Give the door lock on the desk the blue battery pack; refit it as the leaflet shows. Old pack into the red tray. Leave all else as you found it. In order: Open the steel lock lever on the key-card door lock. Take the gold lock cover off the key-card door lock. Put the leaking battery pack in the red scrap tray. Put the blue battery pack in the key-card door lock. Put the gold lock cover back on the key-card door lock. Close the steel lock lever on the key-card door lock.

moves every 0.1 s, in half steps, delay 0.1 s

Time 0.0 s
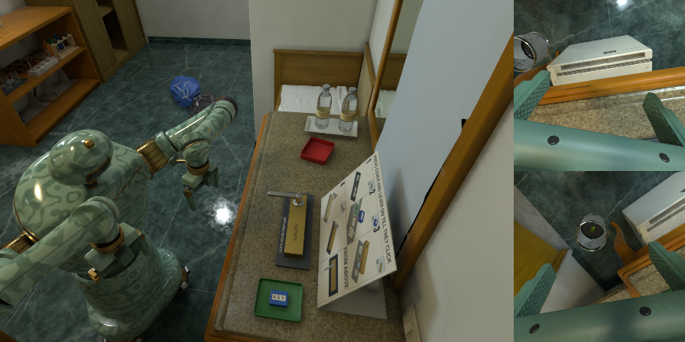C544 R412681350500600500553500585110e360640302 L449697426500600500553500585110e464656496

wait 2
B502503502
B504506505
R501500503 L501500503 B506508508
B507510510
B509513512
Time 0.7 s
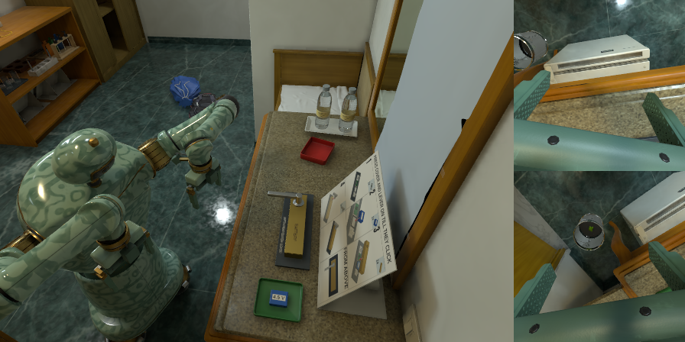C544 R414681352500600500552500585110e364640303 L451697428500600500552500586110e465656498

B511515514
B512518517
B513520519
B515522520
B516524522
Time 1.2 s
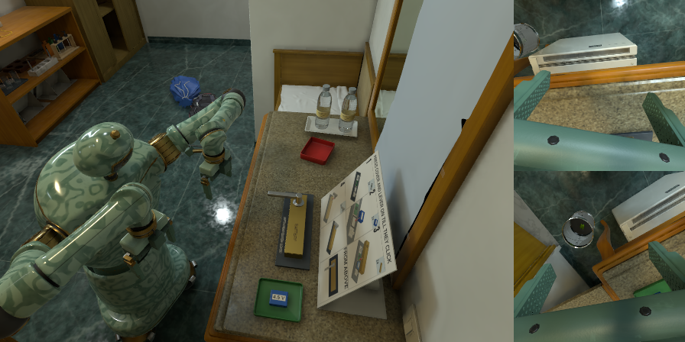C544 R427681360500600500548500588110e381640310 L460697438500600500547500588110e471656510

B517525523
R499498502 B519527524
B519528526
B520529527
B520530528
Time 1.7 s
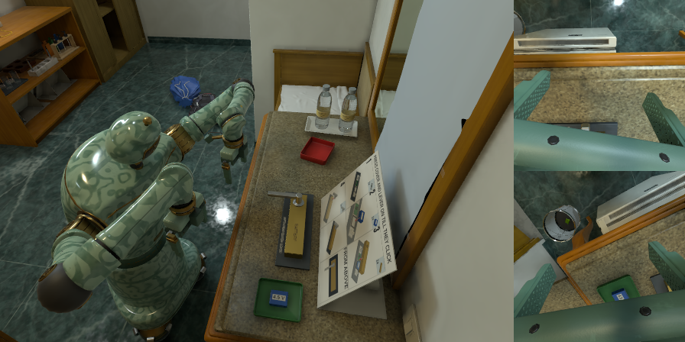C544 R448681375500600500540500592110e407640322 L473697456500600500540500592110e479656529

B520531528
B520531528
B521530528
B521530528
B520530527
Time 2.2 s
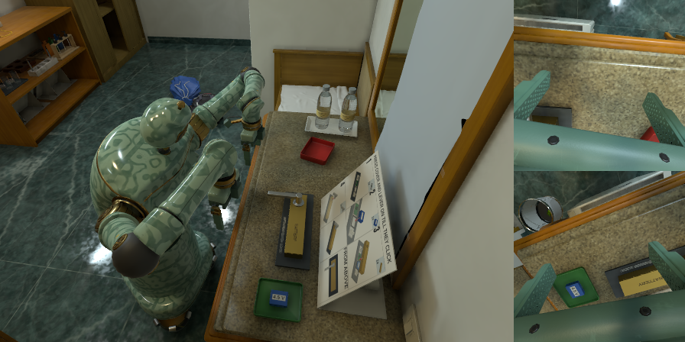C544 R471681397500600500530500595110e436640339 L488697479500600500530500595110e486656553

B520530527
B519528526
B518526524
B517525523
B516524522
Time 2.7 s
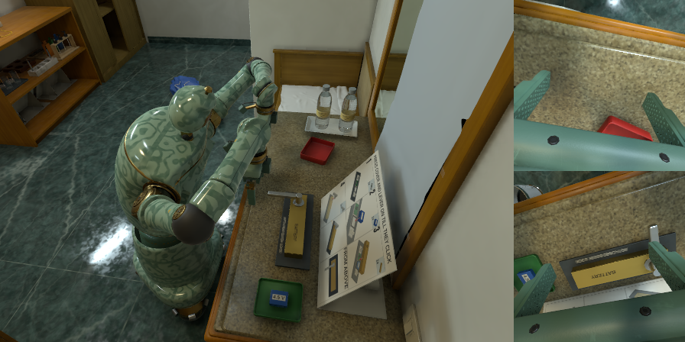C544 R493681421500600500520500598110e461640358 L501697505500600500519500598110e490656576

B515522520
B513520518
B512518516
B511515514
B509512512
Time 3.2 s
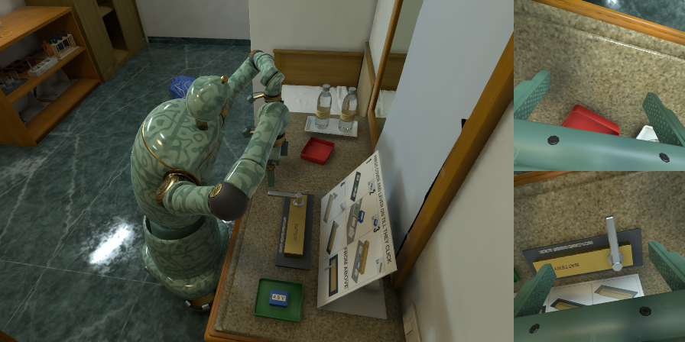C544 R506681439500600500513500599110e479640374 L507697523500600500512500599110e492656593

B507510510
B505508507
B504505505
hold
hold
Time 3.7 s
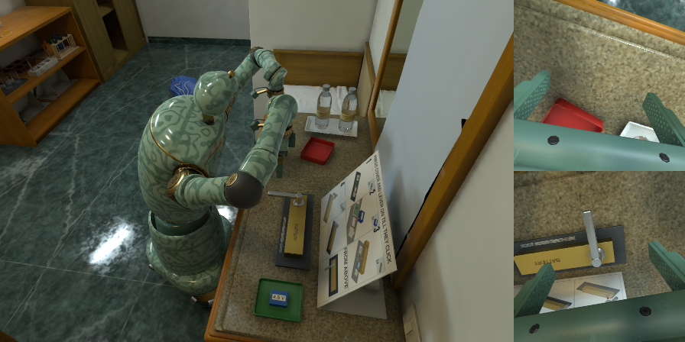C544 R511681447500600500509500600110e487640381 L510697531500600500509500600110e492656600

hold
hold
hold
hold
hold
R498496499 L498496499
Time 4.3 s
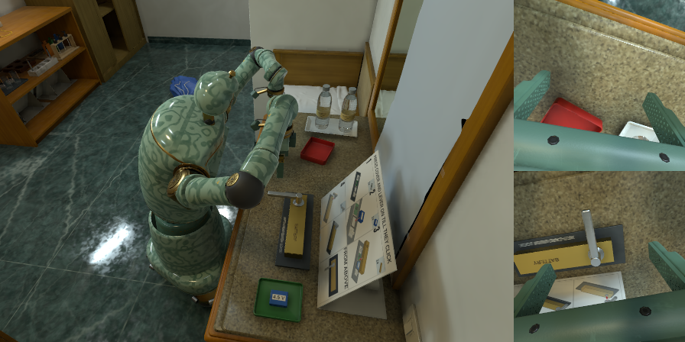C544 R511681447500600500509500600110e487640381 L510697531500600500509500600110e493656600

R496486500e497490501 L497486501e491482501
R496470500501500498500e492476504 L496470500501500498500e483462500
R493456502e485462505 L494456500e477448498
R494448500e484456509 L494448500e478444496
R498448499e484454509 L500448500e478446496
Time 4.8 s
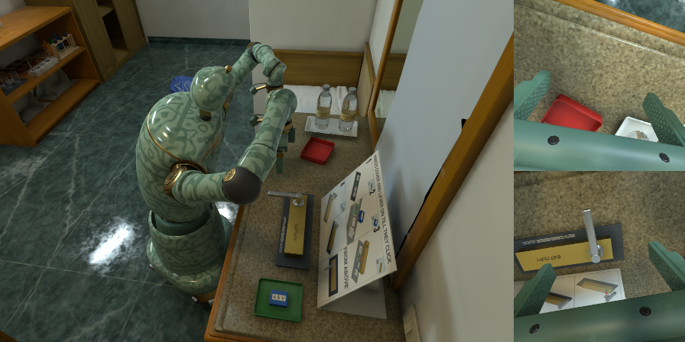C544 R510675447501600500509499600110e485636382 L509691531501600500509500600110e490649600

R498454499e485458507 L498454499e482452497
R498462499e487462506 L498462499e485458499
R500462500e487460506 L500462500e485458499
R500458500e486456508 L500458500e484454498
R500458500e485456507 L498458499e484454496
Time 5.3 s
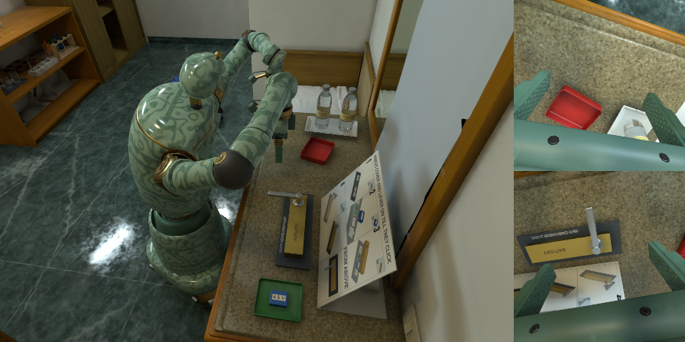C544 R510663447500600501509499600110e481624383 L509679531501600500509500600110e485636599

R500464500e486460508 L500462500e486456497
R500464500e487460506 L500462500e486456497
R500460500e486458508 L500460500e484452496
R500464500e488460508 L500464500e486456497
R503478499e493470506 L502478501500500500500e491464497
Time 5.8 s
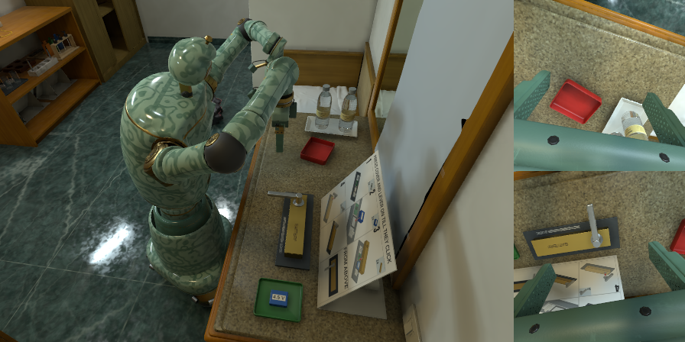C544 R511652447500600501509499600110e477613385 L510668531501600500509500600110e481623598

R504492500499500502500 L504492500499500502500e496480499
hold
hold
R498498499
hold
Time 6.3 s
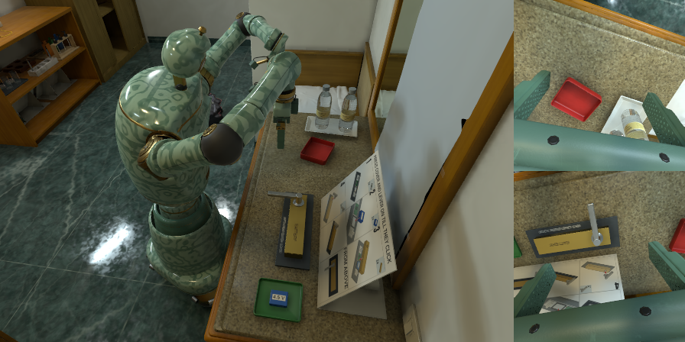C544 R512650447499600500509500600110e476609386 L511666531500600500509500600110e480618597

R499500497501502498466 L497500497501500498460
R500508489500508500500 L503506482499500497460
R500518477500516500500 L505514463499502497460
R503530463500526500500 L509520448500502496478
R505538453500534500500 L510524438
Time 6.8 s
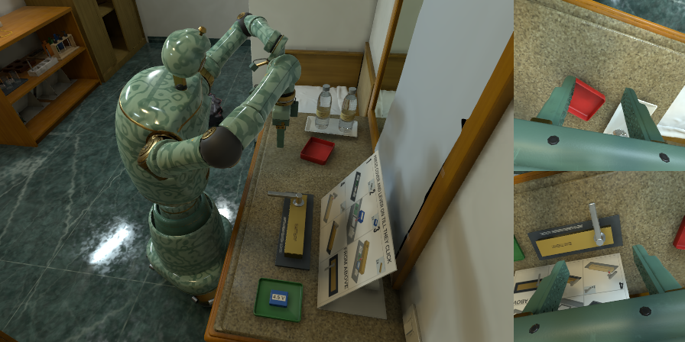C544 R511651446500600500513500599076e476610384 L511667529501600500509500600055e483618595

R506542449500538500500 L513526430500500496500
R506544449498538499500 L515528426498502493500
R504544448498538499500 L515530426498502493500
R504542448500538500500 L515530426498502493500
R504542448501536498500 L515530426498502493500
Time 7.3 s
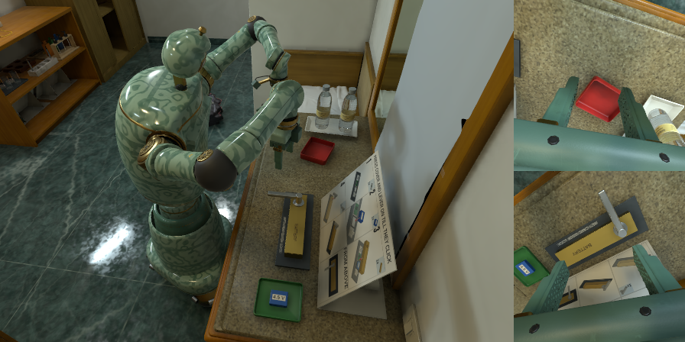C544 R513664432500600500547500588076e472618374 L515675509506600500510500599048e494617580

R504542448501536498500 L513530424498502493500
R506542451500538500500 L513530424498502493500
R506544449500538500500 L515530425498502493500
R506544449498538499500 L515530426498500493500
R504542448498536499500 L515530426498500493500
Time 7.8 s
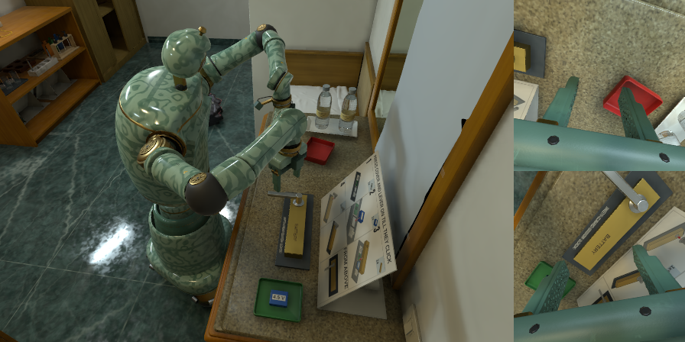C544 R515674420500600501572500569076e467627365 L518683491510599499512499599048e502620561

R504542450500536500500 L515530426496502492500
R504544448500538500500 L515530425496502492500
R506544449498538499500 L515530425498502493500
R504542450498536499500 L515530425498502493500
R504542450501536498500 L515530426498502493500
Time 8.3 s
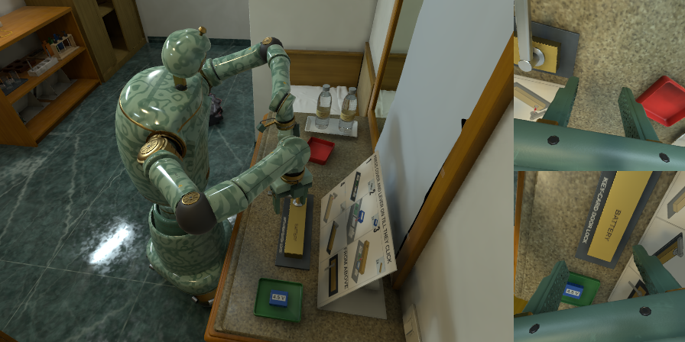C544 R517686406500600500591500540076e462635358 L522691471516599498513500599048e506625542

R504542448501538498500 L515530426498502493500
R506542449498538499500 L515530425498502493500
R506542451498536499500 L517528427498502493500
R506542451500536500500 L514526435498502493500
R502538456500532500500 L511524442498502495500
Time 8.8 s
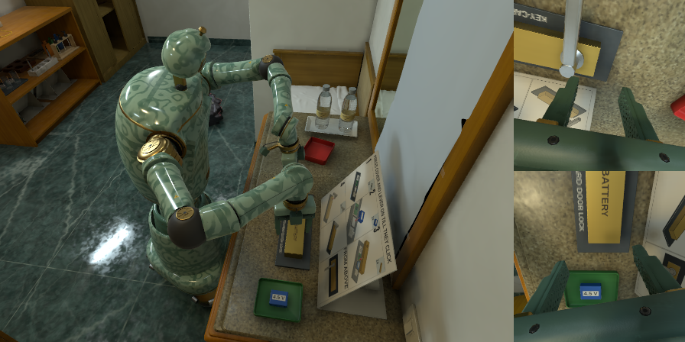C544 R518698392500600500600500507076e457642354 L526699451521598498515499599048e506633522

R502528467498524499500 L509518454498500495500
R501516481498514499500 L507512469
R501506492501506498500 L504506484
R501500498501502498500
hold
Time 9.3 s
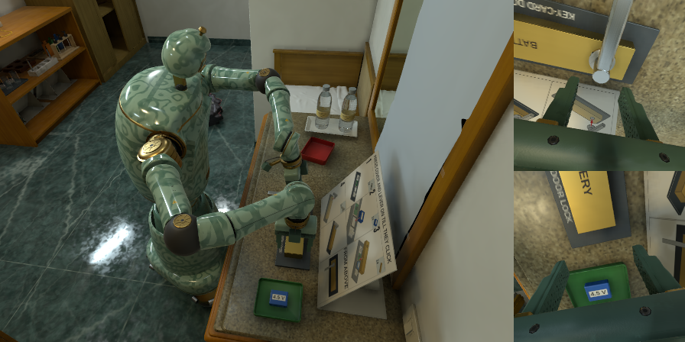C544 R519706383500600500599500485076e454645353 L529705439524597497515500599048e503639511

hold
hold
R497498501
L499496502
R499496502
hold
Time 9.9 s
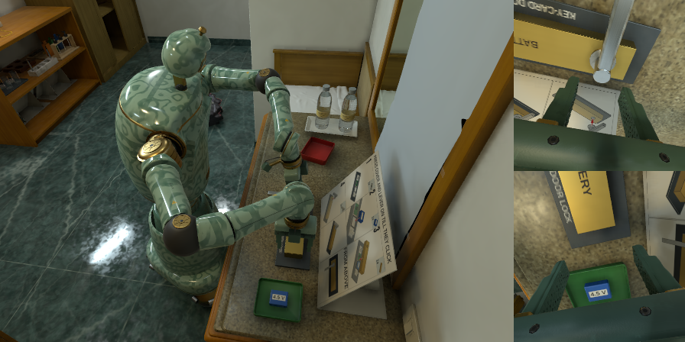C544 R519706383501600500599499484076e454645352 L529705439524597496515500599048e503638511

R499498502
hold
hold
L499516502
L501544503
L504560501
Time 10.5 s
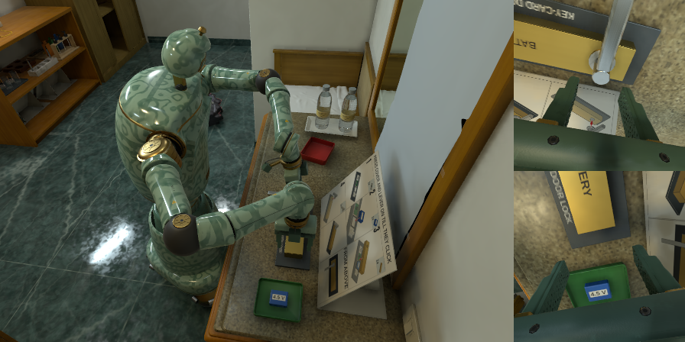C544 R519706384501600500599499484076e454645353 L529707439524597497515500599048e503639511

L502562501
L499544502
L497518501
hold
hold
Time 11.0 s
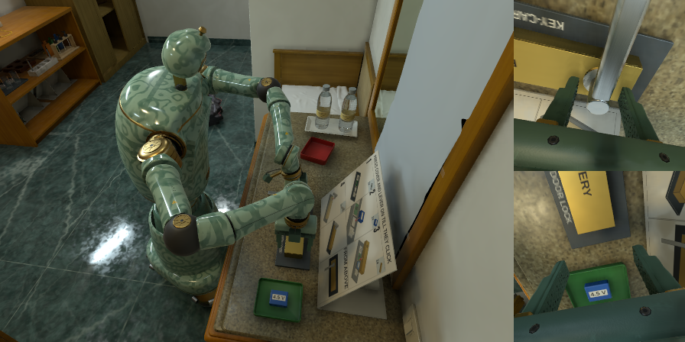C544 R519706384501600500599499484076e454645353 L529718439524597497515500599048e503647510

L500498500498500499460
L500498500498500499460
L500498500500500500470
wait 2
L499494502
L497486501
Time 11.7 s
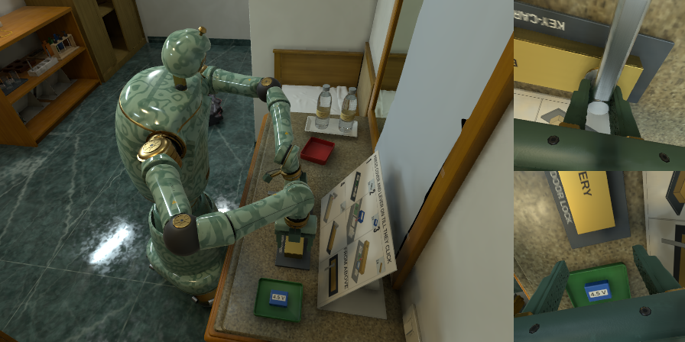C544 R519706384501600500599499484076e454645353 L529718439524597496515500599022e504647511

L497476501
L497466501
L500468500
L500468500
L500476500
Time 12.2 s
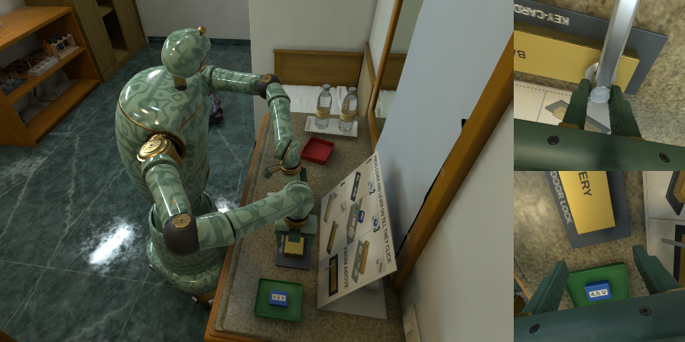C544 R519706384501600500599499484076e454645353 L529712439524597496516500599023e504643511

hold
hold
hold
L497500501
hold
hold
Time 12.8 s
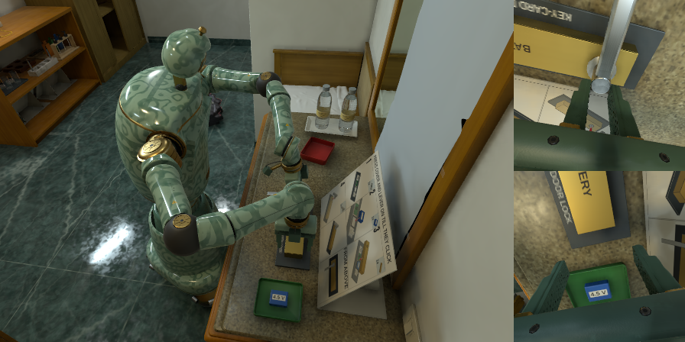C544 R519706384501600500599499484076e454645353 L529710439524597496515500599022e503642511

hold
hold
L497500501
hold
hold
L497502501500500500526
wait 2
L500498500
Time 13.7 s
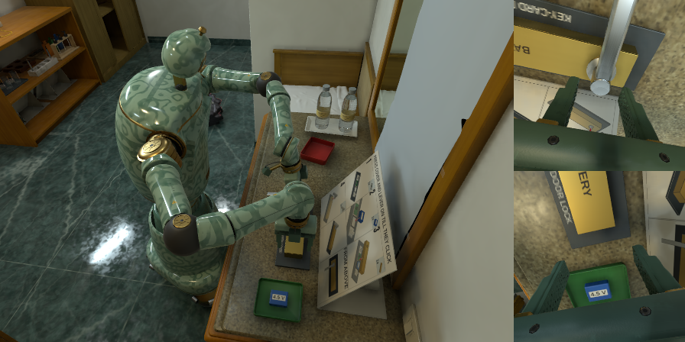C544 R519706384501600500599499484076e454645353 L529710439525597496515500599048e504642512

L500506500
L497522501
L497534501502502501500
L498536499
L498526499
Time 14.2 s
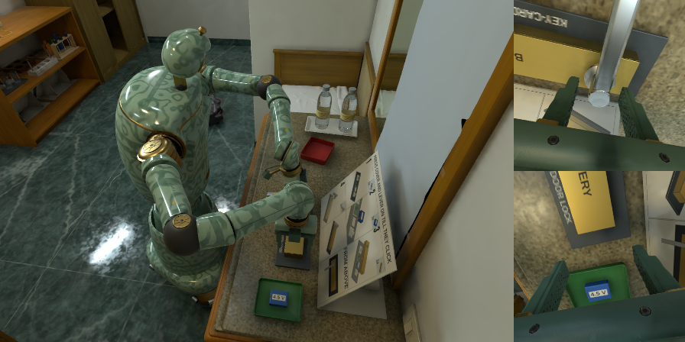C544 R519706384501600500599499484076e454645353 L529715439524597497516499599048e504645511

L499510502
L499502502
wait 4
L500498500
hold
L500498500
hold
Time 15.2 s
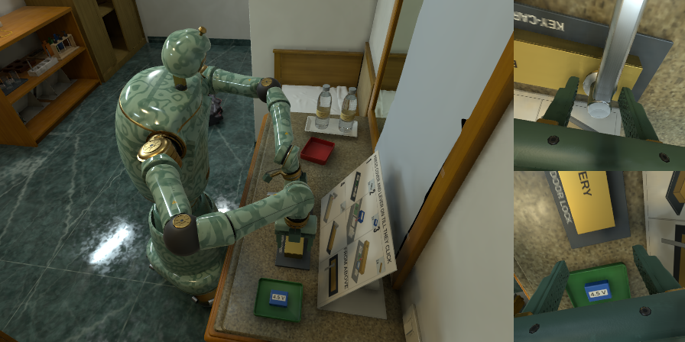C544 R519706384501600500599499484076e454645353 L529718439524597497516500599048e504647511

hold
L500498500498498495500
L500496500496498488500
L497492501497498486500
L495488502497500490500
L497490501498500495500
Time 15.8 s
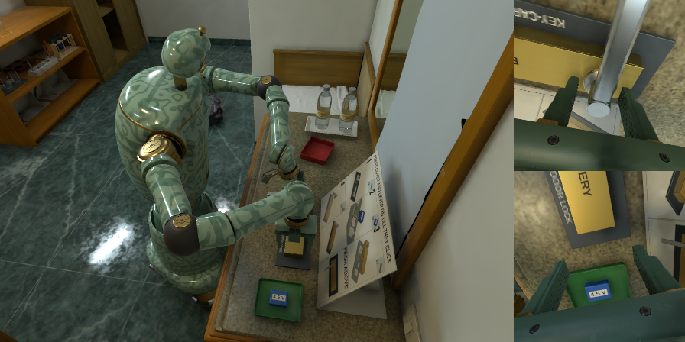C544 R519706384501600500599499484076e454645353 L529717439531595495515500599048e504645511

hold
hold
hold
L497500501500500500460
L497500501500500500460
L498498499500500500473
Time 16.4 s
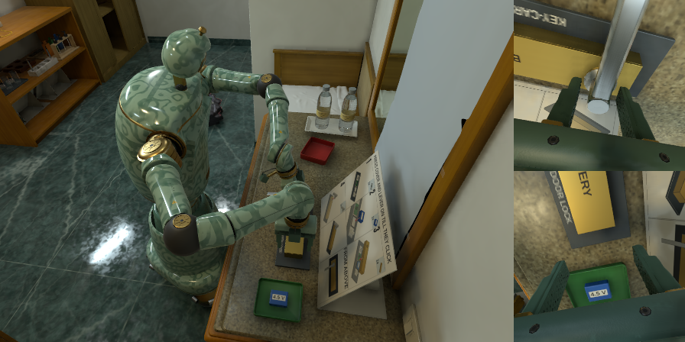C544 R519706384501600500599499484076e454645353 L529716439533594494515501599043e504644512

hold
L497494501
L497488501503500499500
L497478501
L498474499
L500476500
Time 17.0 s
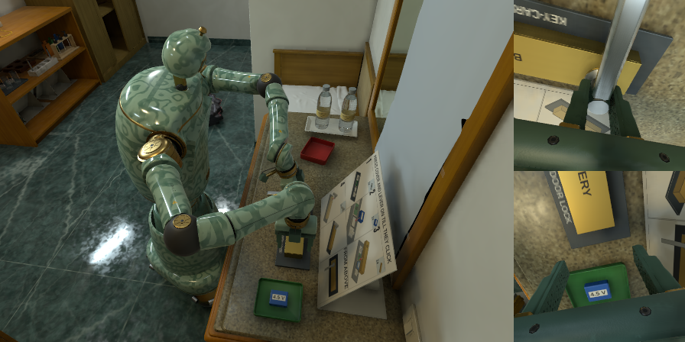C544 R519706383501600500599499484076e454645353 L529714439533594495515500599022e504643512

L502476501
L499480502
L497488501
hold
hold
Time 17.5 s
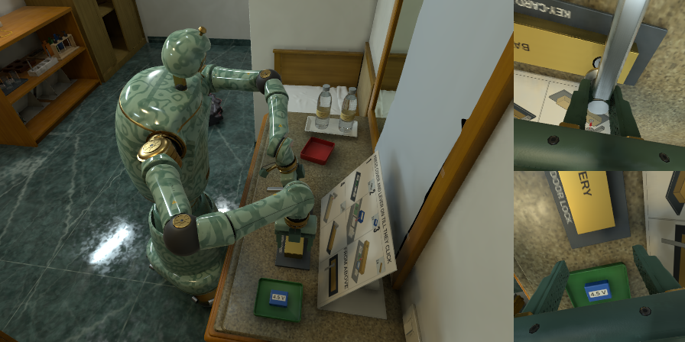C544 R519706384501600500599499484076e454645353 L529710439533594495515500599022e503640512

hold
R503506527 L482486525501500503500
R508514554499500502500 L464474551
R513518580 L452476576499500504500
R515520587 L444486588500500506500
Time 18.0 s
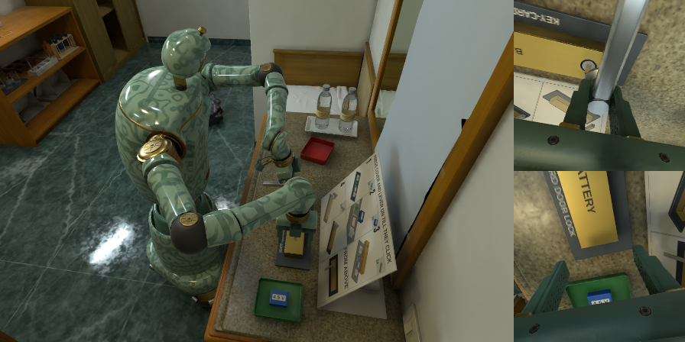C544 R521708391500600500599500484076e458645354 L524706446532594495516500599022e505636517

R512520577 L437490594
R508514559 L435490593502498505500
R504506534 L435490593504498506500
L436492596504498508500
L437492594
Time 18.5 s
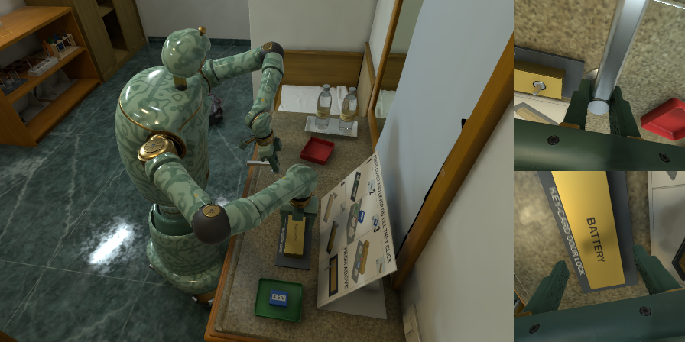C544 R523712406499600500599500484076e469647361 L508704470529596495515500599022e507626537

L435492593502500505500
L435492593502500505500
L438492592502498507500
L449492575
L463494552
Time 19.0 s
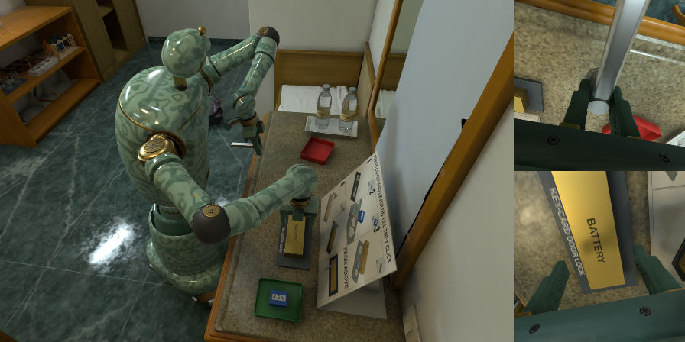C544 R523712406500600500599500484076e469647361 L493702495525597496515500599022e503619557

L481498527501500503500
L492500510
hold
hold
hold
hold
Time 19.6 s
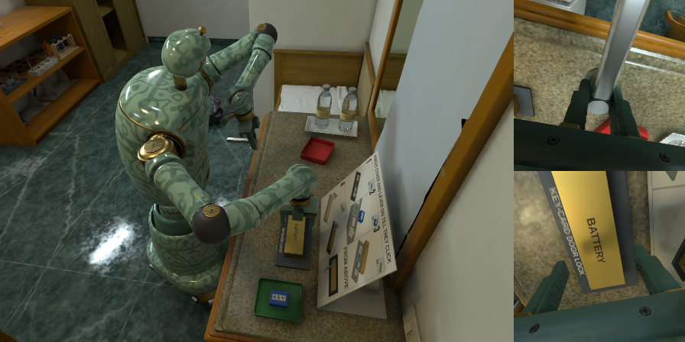C544 R523712406500600500599500484076e469647361 L489702500524597496515500599022e501618562

R502512524
R503528548501500498500
R505538562
R505542562
R504546540
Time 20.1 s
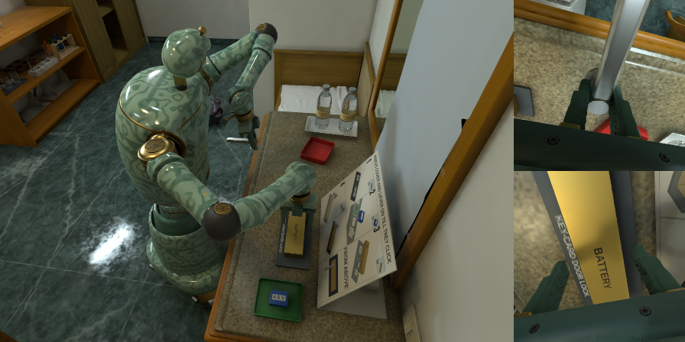C544 R524718416500600500599500484076e473650364 L489702500524597496515500599022e501618562

R501544515
R499526502
hold
hold
R498498499500500500460
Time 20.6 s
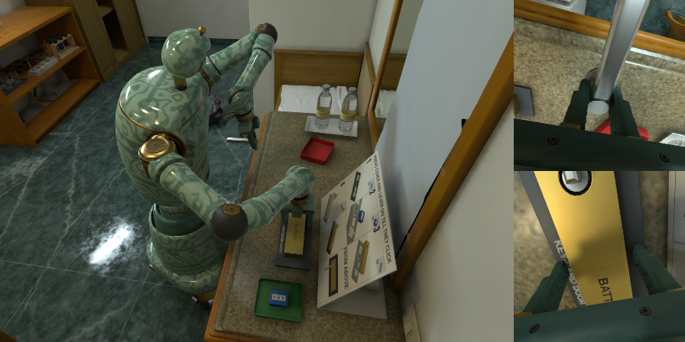C544 R525725419500600500599500484076e477655368 L489702500524597496515500599022e501618562

R498500499500500500460
R498500499500500500460
R498500499500500500490
R498498499500500500490
R498492499500500500490
R498482499
R498470499
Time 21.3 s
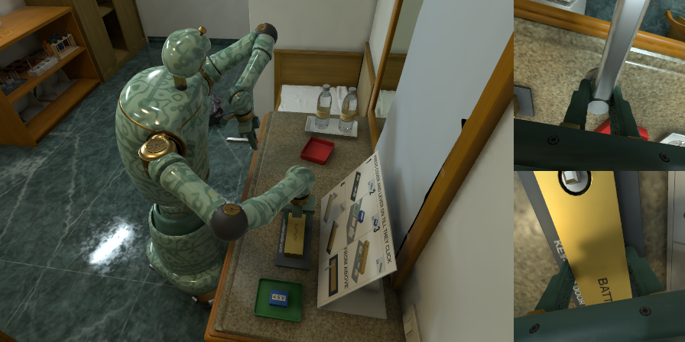C544 R525725419500600500599500484057e477654368 L489702500524597496515500599022e501618562

R499466502
R499466502
R500466500
R498478499
hold
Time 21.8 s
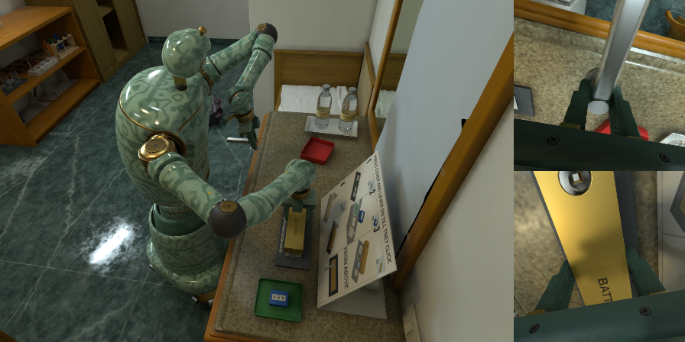C544 R525717419500600500599500484057e476651367 L489702500524597496515500599022e501618562

hold
hold
R493470502
R479444505
R447452510
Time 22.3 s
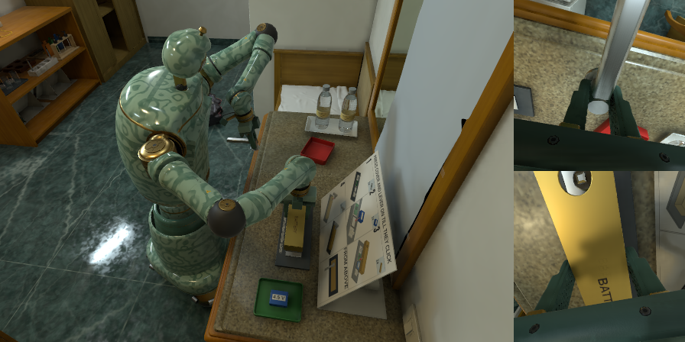C544 R524713419500600500599500484057e476649367 L489702500524597496515500599022e501618562

R416478513e467484473
R403494515
R403502515
R425532513
R448562508
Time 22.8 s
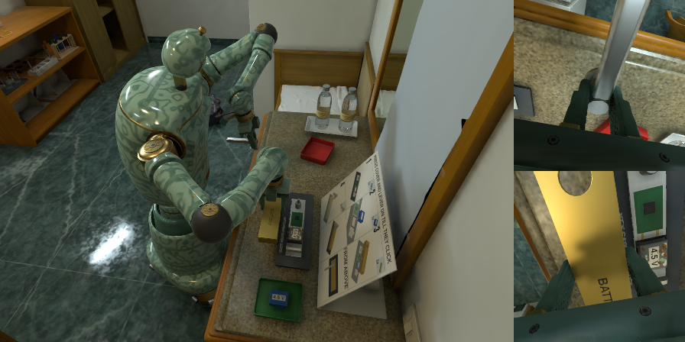C544 R502710423501600500599499484057e468646361 L489702500524597496515500599022e501618562

R475576504 L500498500
R489574500
R496554500
R497534501
R500514500
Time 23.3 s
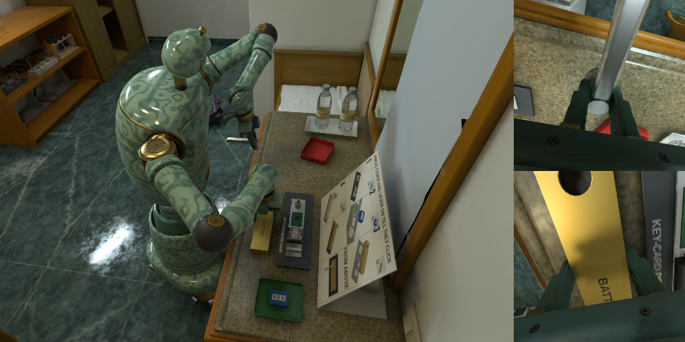C544 R497727424500600500599500484057e468655360 L489702500524597496515500599022e501618562

hold
hold
R500504500500498500514
hold
hold
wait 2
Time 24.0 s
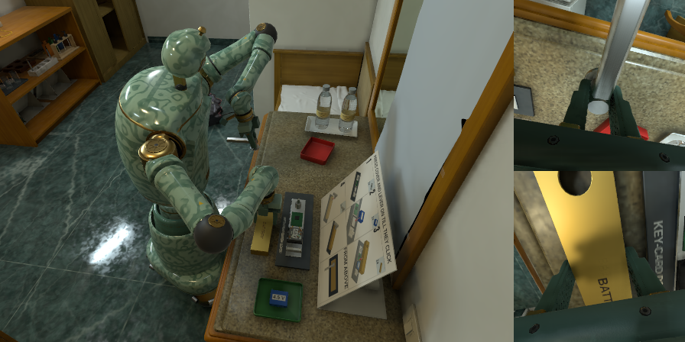C544 R498728424500600500599500484068e468656360 L489702500524597496515500599022e501618562

hold
R497492501
R497468501
R503446497
R523446485511502498500
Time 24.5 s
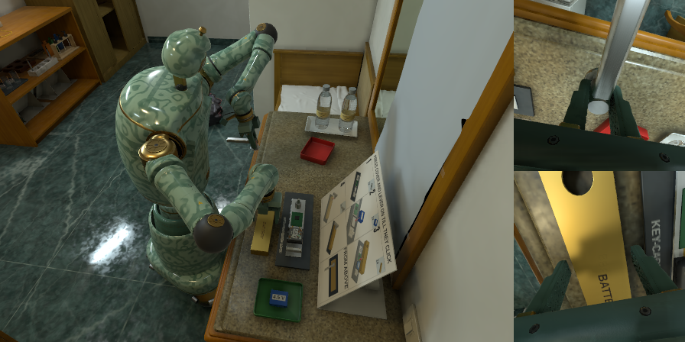C544 R498724424500600500599500485071e468655360 L489702500524597496515500599022e501618562

R542462473522502498500
R560480460527500497500
R568490455529500496500
R571494454530502494500
R568496455528502493500
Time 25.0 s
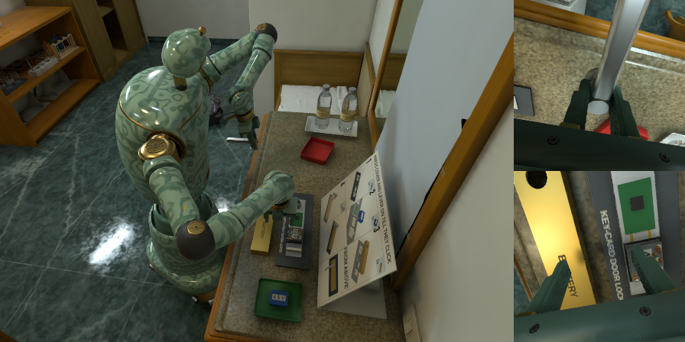C544 R511717415503598521599500484071e459653355 L489702500524597496515500599022e501618562

R556496463523500496500
R542496473518500496500
R522496487
hold
hold
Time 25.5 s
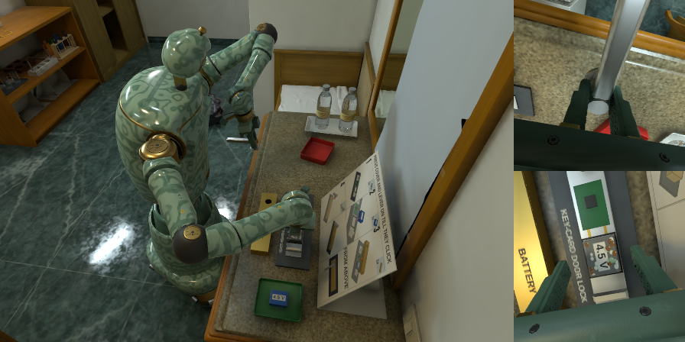C544 R523716408506593537599500484071e457656354 L489702500524597496515500599022e501618562

hold
R500516500500500500490
R499532502502500501500
R499540502
R499536502
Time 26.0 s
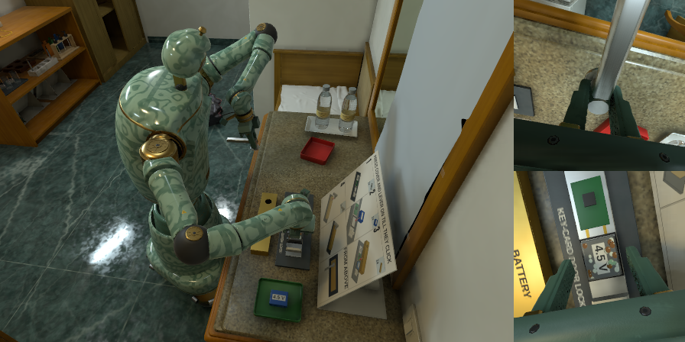C544 R523721408506593537599500484061e457657354 L489702500524597496515500599022e501618562

R500520500
R500506500
hold
hold
R499498502500500500460
R499498502500500500460
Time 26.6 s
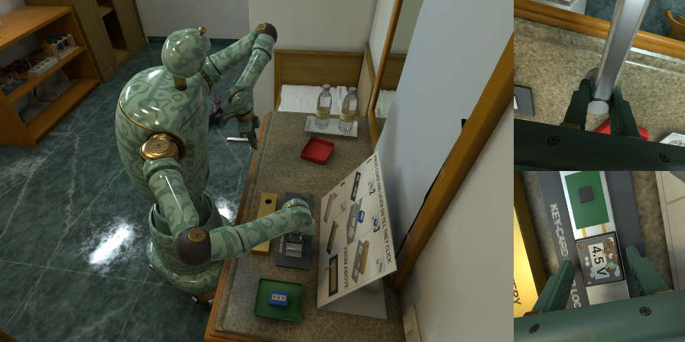C544 R523725408506593537599500484061e458659354 L489702500524597496515500599022e501618562

R497498501500500500460
R498498499500500500490
R498496499500500500490e502492501
R500486500500500500490
R501472503
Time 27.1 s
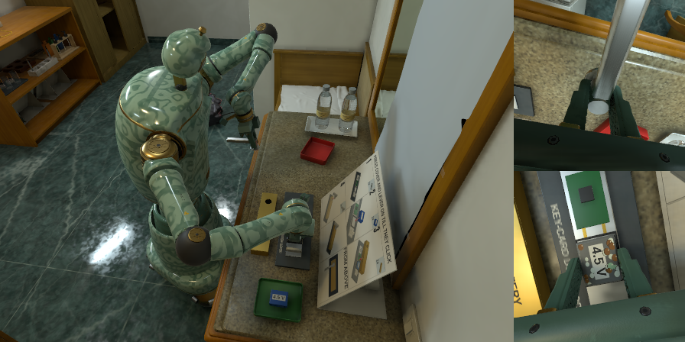C544 R523724408506593537599500484043e458658354 L489702500524597496515500599022e501618562

R503442510500504500500
R506418524500508500500
R515438557500508500500
R525470593500508500500
R532492610500510500500
